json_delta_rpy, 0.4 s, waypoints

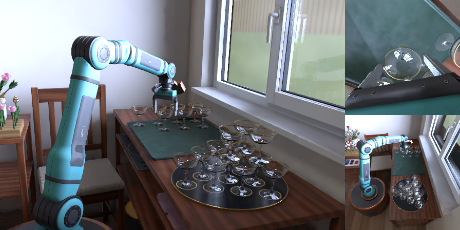R 242 712 865, 0 0 -100, -98 18 0, 110. Base. Camera 743 -934 1295, -26 93 -25, 96 28 3

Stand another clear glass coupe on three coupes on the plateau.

{"arm": {"position": {"x": 0.6, "y": -0.3, "z": 3.0}, "rotation": {"roll": -0.2, "pitch": 0.3, "yaw": 0.0}, "grip": 0.75}}
